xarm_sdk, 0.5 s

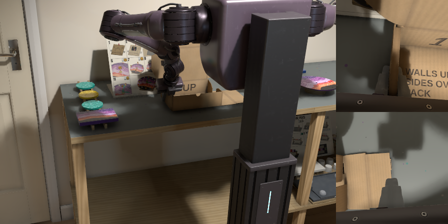R 522 -272 105, 34 13 -93, 0 -99 -14, 0. L 544 120 25, 52 0 -85, 0 -100 0, 9. Base. Camera -1031 620 695, 87 -28 -41, -30 -95 2
right.set_servo_cartesian([521.6, -271.6, 104.7, -171.7, -19.5, -2.7])
right.set_gripper_position(0)
left.set_servo_cartesian([543.7, 120.0, 24.9, 179.8, -31.3, 0.1])
left.set_gripper_position(72)
base.move(0.0, 0.0, 0.0)

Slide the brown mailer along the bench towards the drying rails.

right.set_servo_cartesian([521.3, -276.6, 103.3, -171.5, -19.5, -2.8])
right.set_gripper_position(2)
left.set_servo_cartesian([543.6, 115.3, 25.9, 179.9, -31.4, 0.1])
left.set_gripper_position(59)
base.move(0.6, 2.0, 0.0)
